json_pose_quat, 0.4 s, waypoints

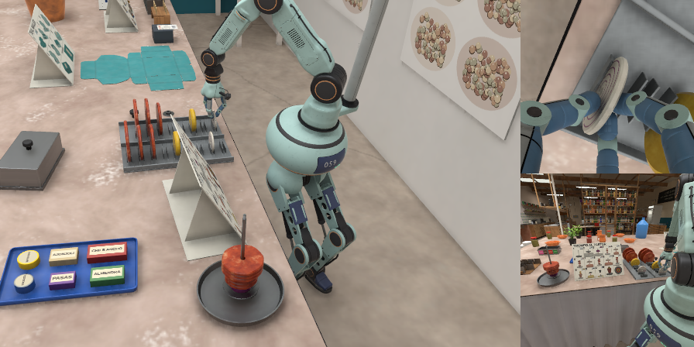R -399 -277 67, 0 1 -100, -35 -94 0, 9, tips 0 -15 147, 10 6 147, -10 6 147. Base. Camera 1196 -1258 1060, -65 51 -56, 58 81 6
{"arm": {"position": [-0.399, -0.277, 0.067], "rotation": [0.002, -0.984, 0.178, 0.003], "gripper": 0.009, "thumb": [0.000, -0.015, 0.147], "index": [0.010, 0.006, 0.147], "middle": [-0.010, 0.006, 0.147]}, "base": [0.000, 0.000, 0.000]}

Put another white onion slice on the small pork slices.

{"arm": {"gripper": 0.000, "thumb": [0.000, -0.010, 0.144], "index": [0.004, 0.002, 0.143], "middle": [-0.002, 0.001, 0.143]}}
